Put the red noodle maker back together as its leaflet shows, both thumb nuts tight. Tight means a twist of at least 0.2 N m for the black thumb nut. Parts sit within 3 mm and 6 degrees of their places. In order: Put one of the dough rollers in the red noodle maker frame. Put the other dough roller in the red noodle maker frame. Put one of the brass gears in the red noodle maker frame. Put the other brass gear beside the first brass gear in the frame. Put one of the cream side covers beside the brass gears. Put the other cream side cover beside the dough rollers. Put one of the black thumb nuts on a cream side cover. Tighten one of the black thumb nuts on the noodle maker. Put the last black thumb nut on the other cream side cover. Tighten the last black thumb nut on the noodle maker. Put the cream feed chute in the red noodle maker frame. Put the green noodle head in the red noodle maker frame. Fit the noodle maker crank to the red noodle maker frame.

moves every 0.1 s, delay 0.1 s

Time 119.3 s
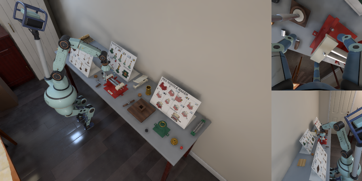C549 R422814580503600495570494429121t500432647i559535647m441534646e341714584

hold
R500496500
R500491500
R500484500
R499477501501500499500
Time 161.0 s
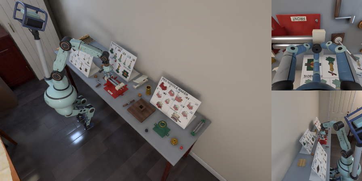C549 R426809576501600501471499596025t500480646i518511646m481510647e344715582

R500500500500520500500t500518489i477485484m526487483
R500500500500541500500t500518490i477486484
R499499500500550500500
R499499500500552500500m522486485
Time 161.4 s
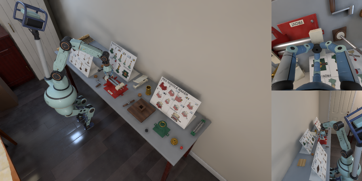C549 R426809576501600501508499600021t500482645i517508645m485510645e344716582

R499499500500551500500
R499499500500550500500i476489485
R500499500500551500500
R500499500500548500500
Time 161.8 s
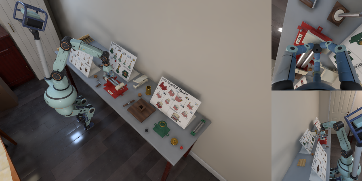C549 R426809575501600500576500565021t500482644i517508645m485511645e344716582

R500499500500530500500t500514493i477492487m518485488
Rt500516492i475493486m518483487
Ri473493485m518482486
Rt500517491
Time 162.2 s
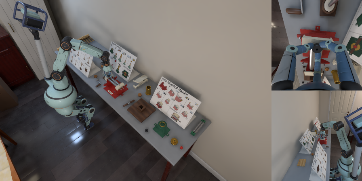C549 R426809575500600500594500534021t500482645i519506645m487512644e345716582

R499499501500503500500i472493484m518481486
R499499501500514500500
R500499501500524500500
R500499500500530500500i472494484
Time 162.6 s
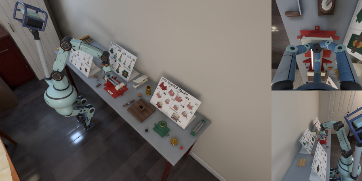C549 R426809575500600500598500522021t500482645i518506645m486511645e345716582

R500499500500529499500m517480485
R500499501500518499500
R500499501500507500500i471496484
Rt501517491m516478485
